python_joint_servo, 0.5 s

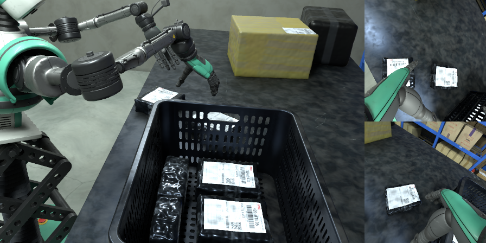R joints -9 107 27 108 88 -67 67, 523 -375 254, 3 29 -96, 83 -54 -14, 96, tips 15 -12 123, 21 106 124, 4 106 125, -13 107 122, -28 104 102. L joints 91 9 -62 71 77 -78 109, 588 -138 267, -19 -84 -51, -66 -27 69, 96, tips 15 12 123, 27 -145 95, 4 -154 102, -18 -145 97, -35 -118 92. Torso joints 209. Camera -220 -1194 747, 56 66 -50, 78 -62 4
right.servo_j([-0.158, 1.860, 0.479, 1.881, 1.534, -1.168, 1.174])
right.gripper.move(0.096)
right.move_thumb(0.015, -0.012, 0.123)
right.move_index(0.021, 0.106, 0.124)
right.move_middle(0.004, 0.106, 0.125)
right.move_ring(-0.013, 0.107, 0.122)
right.move_little(-0.028, 0.104, 0.102)
left.servo_j([1.592, 0.164, -1.077, 1.240, 1.338, -1.361, 1.902])
left.gripper.move(0.096)
left.move_thumb(0.015, 0.012, 0.123)
left.move_index(0.027, -0.145, 0.095)
left.move_middle(0.004, -0.154, 0.102)
left.move_ring(-0.018, -0.145, 0.097)
left.move_little(-0.035, -0.118, 0.092)
torso.move(0.209)

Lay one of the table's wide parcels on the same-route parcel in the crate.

right.servo_j([-0.515, 2.093, 0.534, 1.572, 1.701, -0.921, 1.423])
left.servo_j([1.396, 0.129, -0.998, 1.189, 1.380, -1.073, 2.221])
left.move_index(0.027, -0.144, 0.096)
left.move_little(-0.035, -0.118, 0.091)
torso.move(0.208)
